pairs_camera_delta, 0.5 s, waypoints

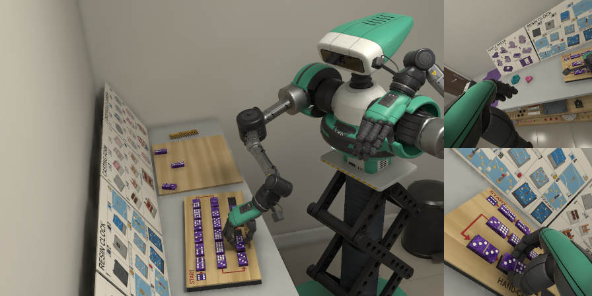R 54 281 1499, -3 83 55, -100 3 -9, 21, tips 15 28 124, 23 64 125, 7 64 125, -11 43 56, -22 42 51. L 368 -6 1195, 4 89 45, 83 -28 48, 96, tips 15 12 123, 21 -106 124, 4 -106 125, -13 -107 122, -28 -104 102. Base. Camera 992, -7 -88 -46

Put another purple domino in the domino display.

R: position x=+1 y=+5 z=+4 rotation rx=-0.4 ry=+0.7 rz=-0.2 grip=-15 thumb thumb_x=+1 thumb_y=+18 thumb_z=-5 index index_x=-1 index_y=-9 index_z=-3 middle middle_x=-1 middle_y=-9 middle_z=-3 ring ring_x=+0 ring_y=+0 ring_z=+0 little little_x=+1 little_y=-1 little_z=+0 | base forward=+0 left=+0 turn_left=+0.0
